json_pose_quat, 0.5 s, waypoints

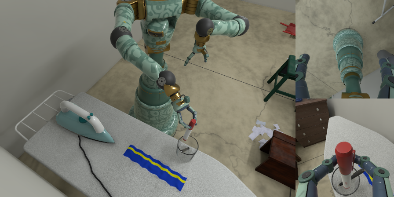R 666 -80 1102, 84 29 -46, 35 -94 3, 12, tips 0 -12 96, 0 12 96. L 356 73 1079, 0 0 -100, 0 -100 0, 83, tips 0 50 96, 0 -49 97. Camera 950 -310 1653, -61 16 -78, 25 97 1
{"right": {"position": [0.666, -0.080, 1.102], "rotation": [0.080, -0.840, -0.157, -0.513], "gripper": 0.012, "thumb": [0.000, -0.012, 0.096], "index": [0.000, 0.012, 0.096]}, "left": {"position": [0.356, 0.073, 1.079], "rotation": [0.000, -1.000, -0.001, 0.001], "gripper": 0.083, "thumb": [0.000, 0.050, 0.096], "index": [0.000, -0.049, 0.097]}}

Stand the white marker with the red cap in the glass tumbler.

{"right": {"position": [0.667, -0.079, 1.056], "rotation": [0.077, -0.839, -0.163, -0.513], "gripper": 0.000, "thumb": [0.000, -0.004, 0.093], "index": [0.000, 0.001, 0.092]}, "left": {"position": [0.356, 0.073, 1.080], "rotation": [0.001, -1.000, -0.001, 0.000]}}
